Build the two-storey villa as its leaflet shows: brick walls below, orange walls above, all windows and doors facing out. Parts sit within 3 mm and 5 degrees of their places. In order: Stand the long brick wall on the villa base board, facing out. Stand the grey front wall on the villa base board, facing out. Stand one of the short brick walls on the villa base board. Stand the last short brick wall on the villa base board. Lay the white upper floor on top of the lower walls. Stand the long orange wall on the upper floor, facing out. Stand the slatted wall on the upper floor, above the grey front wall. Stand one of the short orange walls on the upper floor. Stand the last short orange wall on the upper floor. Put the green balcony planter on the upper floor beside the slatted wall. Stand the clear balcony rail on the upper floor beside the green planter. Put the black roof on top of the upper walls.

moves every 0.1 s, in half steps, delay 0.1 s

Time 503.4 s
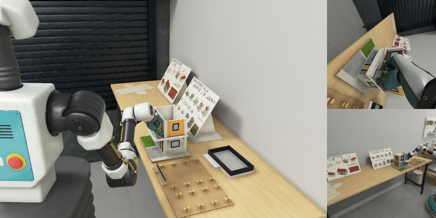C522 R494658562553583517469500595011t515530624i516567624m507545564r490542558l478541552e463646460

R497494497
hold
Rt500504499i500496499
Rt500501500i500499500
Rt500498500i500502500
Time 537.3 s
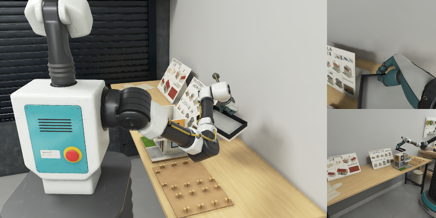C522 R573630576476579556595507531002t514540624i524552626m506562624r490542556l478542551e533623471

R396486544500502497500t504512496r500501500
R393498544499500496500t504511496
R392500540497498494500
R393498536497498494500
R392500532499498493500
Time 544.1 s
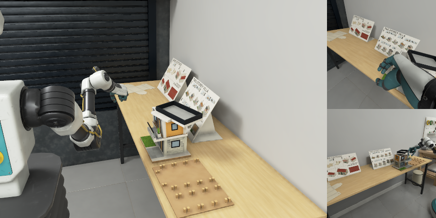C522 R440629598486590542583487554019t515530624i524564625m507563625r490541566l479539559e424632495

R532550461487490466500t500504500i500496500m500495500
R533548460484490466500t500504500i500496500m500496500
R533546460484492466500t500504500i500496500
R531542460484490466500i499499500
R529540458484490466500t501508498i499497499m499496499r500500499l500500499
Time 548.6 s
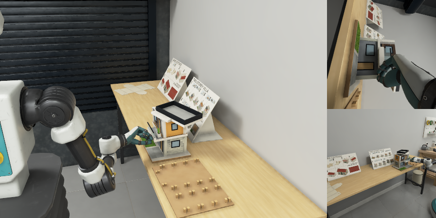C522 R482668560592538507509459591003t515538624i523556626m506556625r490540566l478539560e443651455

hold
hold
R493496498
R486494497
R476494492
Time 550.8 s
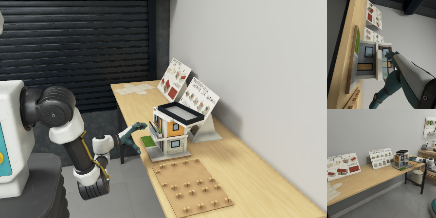C522 R475667558592538507509459591096t513467609i521628609m504628610r487621610l468616593e439652453

R497494500501500501500i500501499m500502499r500508495l502506493
R497480506504502504500
R495460515510506507500
R492432527517512515500
R489408535522516520500
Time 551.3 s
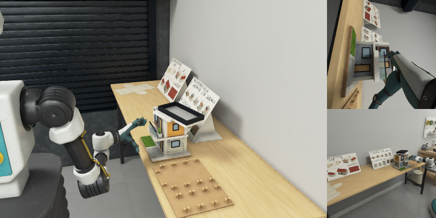C522 R475662560591541507513455588096t516464606i521629607m504631608r487630605l469625583e438652455

R489394538525516526500
R486392535523516527500
R485392531522514532500
R482392528522512532500
R482394525520508533500
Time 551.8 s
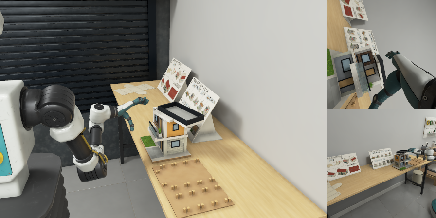C522 R472638569579561505537445575096t516464606i521629607m504631608r487630605l469625583e433647471

R484400524518504533500
R498414530512500536500
R518436539508498537500
R546470545498494535500
R570500547492494532500
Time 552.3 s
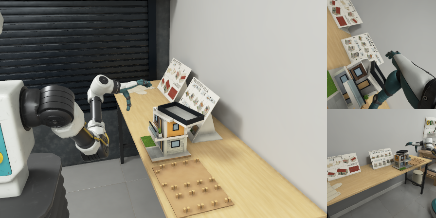C522 R471618578557581512555452568096t515464606i521629607m504631608r487630605l469625583e432637488

R588520537489494532500
R598526528489498532500
R604526514489500535500
R606520504491502537500
R603512492495506538500
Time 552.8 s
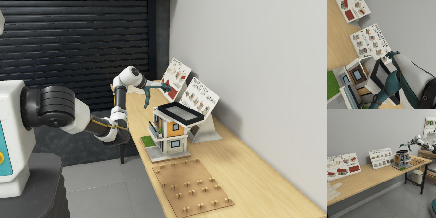C522 R494625585530595504564477573096t515464606i521629607m504631608r487630604l469625583e452624495

R598506484498508538500
R593498475501510538500
R584492472503510535500
R561490475504508527500
R539490480502506520500
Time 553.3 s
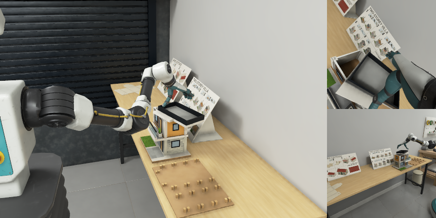C522 R517627581498600502573500568096t515464606i521629607m504631608r487630604l469625583e470609494

R516492488
hold
R497496497
hold
hold
hold
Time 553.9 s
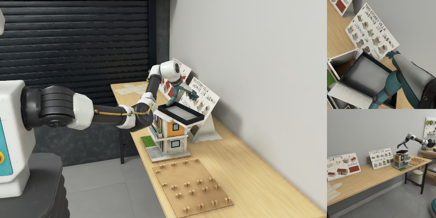C522 R520626579492600502574504567096t515464606i521629607m504631608r487630604l469625583e474606493

hold
R499496496
hold
R497496494
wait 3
R497522497
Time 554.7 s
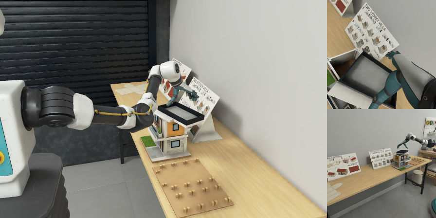C522 R520626579492600502574504567096t515464606i521629607m504631608r487630604l469625583e474606492

R497544497
R497550497
R499534499
R496522498
R497514497
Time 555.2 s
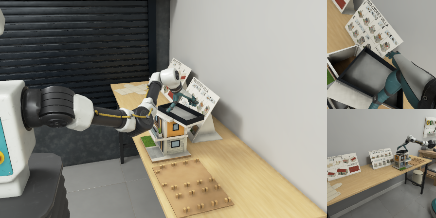C522 R520635579492600502574504567096t515464606i521629607m504631608r487630604l469625583e474609490

R497506497
hold
hold
Rt500504505i500495505m500494505r500495504l501496505
Ri500495504
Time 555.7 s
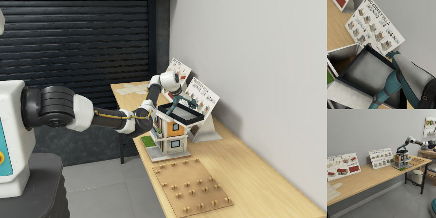C522 R520637579492600502574504567096t515464606i521629607m504630609r487630605l469625584e474610490

R497496497i500494505m500494505r500496504l501495505
Rt500502502i500494504m500494504r500496504l502495505
R497498497t500498497i500495504m500495504r500496504
Ri500495504m500495504r500495504
Ri500495503m500495503r500494504l500497503
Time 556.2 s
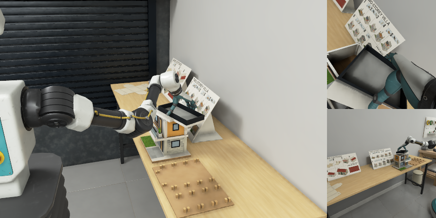C522 R520638579492600503574504567096t515466609i521620615m504620617r488623612l472617592e474610490

Rt500499499i500500499m500494503r500494504l500496503
Rt500499499i500501499m500495503r500495504l500496504
Ri500501500m500501500r500495503l500496504
Rt500503503i500497502m500500499
Rt500507506i500494503m500498500
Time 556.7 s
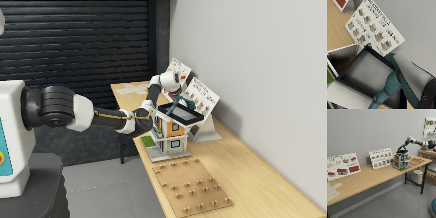C522 R520638579492600503574504567096t516464606i521620616m504616620r488615617l472612597e474610490

Rt500510507i500493503m500496501r500497501
Rt499507504i500496502m500498501
R499500496t499507504i500494503m500496502l500498501
Rr500497501
hold
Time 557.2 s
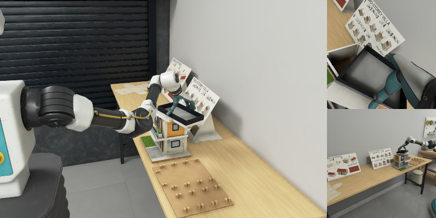C522 R520637579492600502574504567096t516468610i521616618m504615620r487615617l472609599e474610490

R497502497
R497504497
Rt499506504
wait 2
R497496497
R497488497
R499480496m500496501r500497501l500499501
R499474496t499506503i500494502m500496501r500497501
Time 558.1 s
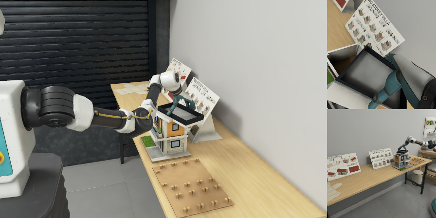C522 R520637579492600502574505567096t515470612i521614619m504613621r487613618l472609599e474610490

R497468497500500494500t500505503i499495502m500496501r500497501
R494466497500500489500t500505503r500501500
R494470497499500487500i500497502m500497501r500501500l500499501
R496478496499500487500t500509504i500495503m500496502l500497502
R497484497t500509505i500495503m500496503r500499500l500496503
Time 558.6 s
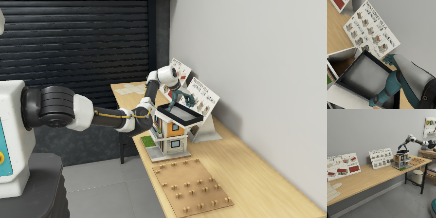C522 R520630579498600502574500567096t515477616i521608621m504608622r487612618l472607600e474609491

Rt500499501i500501501m500499502r500496502l500496503
Rt500498500i500501501m500499501r500497502
Rt500499500i500498501m500494500r500498502l500497502
Rt500504503i500495502r500497502l500496502
Rt500505503m500494500r500496501l500496502
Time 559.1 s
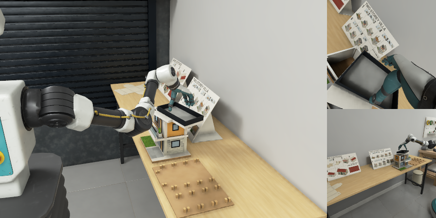C522 R520630579501600502574498567096t515481619i521605624m504602625r488608621l472601604e473609491

Rt500506503i500497501m500494501r500495500
Rt500507503i500495501m500494501r500495500l500498501
Rt500506502i500496500m500495500r500495500l500498501
Ri500496500m500495500r500494500l501497501
Rt500508501i500497500m500495500r500495500l501496502
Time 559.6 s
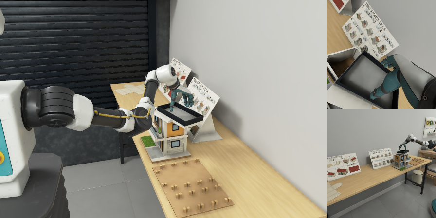C522 R520630579501600502574498567090t515490624i521598626m504593625r488600621l472596607e473609491

Ri501496500m500495500r500495500
Rm500495500r500495500l500490502
Rt500504500i500497500m500495500r500495500l500492501
Rt500504500i500497500m500495500r500495500l500494500
Rt500504500i500497500m500495500r500495500l500495500
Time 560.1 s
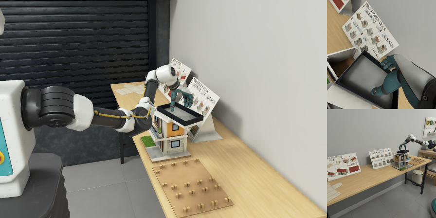C522 R520630579501600502574498567075t515499625i521593626m504585625r488592621l473585609e473609491

Rt500504500i500497500m500495500r500495500l500494500
Rt500504500i500497500m500495500r500495500l500494500
Rt500503500i500497500m500495500r500495500l500495500
Rt500504500i500497500m500495500r500495500l500495500
Rt500504500i500496500m500495500r500495500l500495500
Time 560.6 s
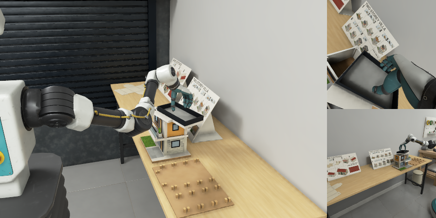C522 R520630579501600502574498567062t515505625i521588626m504577625r488583621l473576609e473609491

Rt500504500m500495500r500495500l500495500
Rt500504500i500496500m500495500r500495500l500495500
Rt500504500i500496500m500495500r500495500l500495500
Rt500505500i500496500m500495500r500495500l500495500
Rt500505500i500496500m500495500r500495500l500495500
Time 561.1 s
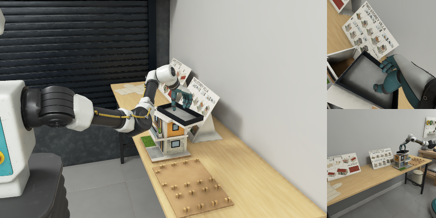C522 R520630579501600502574498567049t515511625i521582626m504569625r488576621l472568609e473609491

Rt500505500i500495500m500495500r500495500l500495500
Rt500506500i500495500m499495500r500495500l500495500
Rt500506500i500494500m499495500r500495500l500495500
Rt500506500i500494500m500494500r500495500l500495500
Rt500506500i500494500m500494500r500495500l500495500
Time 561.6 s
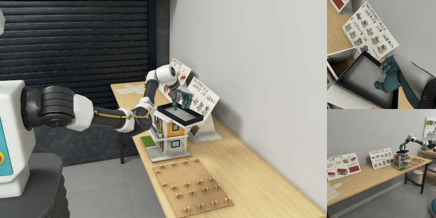C522 R520630579501600502574498567032t515520625i521574626m504561626r488567621l472560609e473609491

Rt500506500i500494500m500494500r500495500l500495500
Rt500507500i500494500m500494500r500495500l500496500
Rt500507500i500493500m500494500r500495500
Rt500507500i500493500r500495500
Rt500506500i500493500r500495500
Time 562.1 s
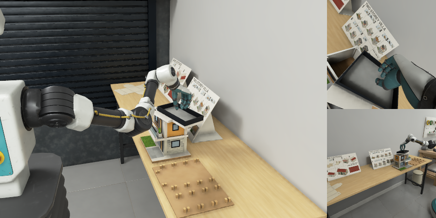C522 R520630579501600502574498567012t515530625i521563626m504551626r488559622l472553609e473609491

Rt499506500i500493500r500495500
Rt499506500i500493500r500495500
Rt500503500i500499500m500501500
Rt500489502i501515503m500511502r500494496l501498499
Rt500471502i502534502m500527504r502485481l506490492
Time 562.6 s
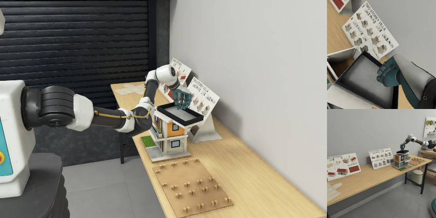C522 R520630579501600502574498567001t515537625i521556626m504551626r488552621l472553609e473609491

Rt501463500i502539499m502545501r503484460l510482473
Rt500465497m503541498r501495455l506488460
Rt500477496i501518496r500502471l500498464
Rt500487497i501510497m501512497l499504480
Ri500506498r500500498l499502493
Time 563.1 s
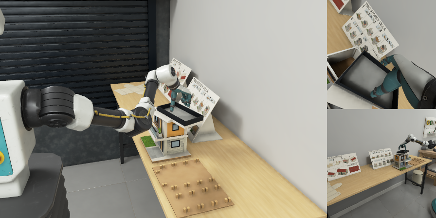C522 R520630579501600501574498567096t515491624i524602625m506603627r490538570l479538564e473609491

Rr500500498l500501497
Rt500501500i500499500m500500499r500502497
R494492497t500512501i500484501m500488500l500500499
R487488498500502503500t500515501m500488500
R473480501501502507500t500515500i500487500m500488500
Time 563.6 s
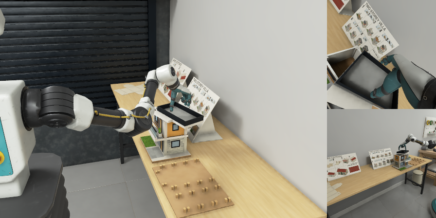C522 R520629579501600501574499567087t515495624i524595625m506599625r490540567l479539559e473609491

R462472503500502511500t500513500i500488500m500488500
R462470501500502511500t500514500i500487500m500488500
R470476501500502508500t500514500i500488500m500488500
R482486498501502504500t500512500i500488500m500488500
Rt500510500i500493500m500488500
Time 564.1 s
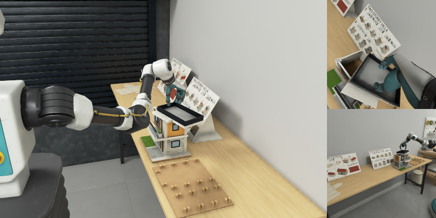C522 R512624580493600502575504566045t515518624i524575625m506580625r490540566l479539559e471608494

Rt500507500i500495500m500490500
Rt500502500i500497500m500495500
Rt500499500i500499500m500499500
R497494497t500503499i500497499m500498499r500500499 B500499500
Rt500502500i500498500 B501492500
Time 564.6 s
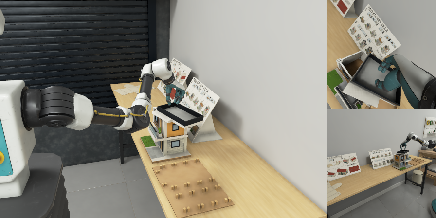C522 R512624580492600502576504565029t515524624i524568625m506569625r490540566l479539559e471608494

Rt500508499i500496500m500496499r500500498l500500498 B502481500
Rt501512497i499494499m500494498r500500497l501500497 B504469500
Rt500498501i500502500m500501501r500500501l500500501 B504462500
Rl500500502 B504461499
Rt499493502 B504466499
